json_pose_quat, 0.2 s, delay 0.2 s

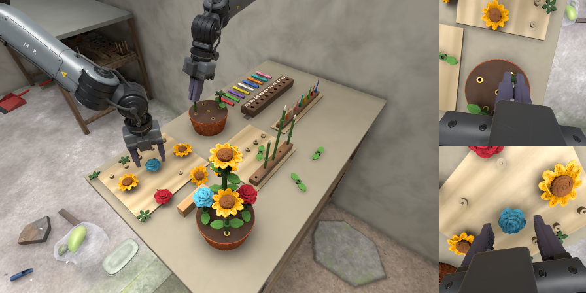R 192 -200 60, 0 -1 -100, 0 -100 1, 63. L 42 -17 143, 17 -29 -94, -87 -50 0, 6. Base. Camera 723 -150 601, -67 22 -71, 32 95 -2
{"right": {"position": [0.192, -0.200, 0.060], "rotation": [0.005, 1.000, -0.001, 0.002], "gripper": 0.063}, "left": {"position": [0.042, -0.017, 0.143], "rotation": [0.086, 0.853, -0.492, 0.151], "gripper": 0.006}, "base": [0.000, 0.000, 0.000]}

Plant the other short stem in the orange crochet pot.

{"right": {"position": [0.192, -0.199, 0.035], "rotation": [0.004, 1.000, -0.001, 0.002]}, "left": {"position": [0.042, -0.017, 0.134], "gripper": 0.000}}
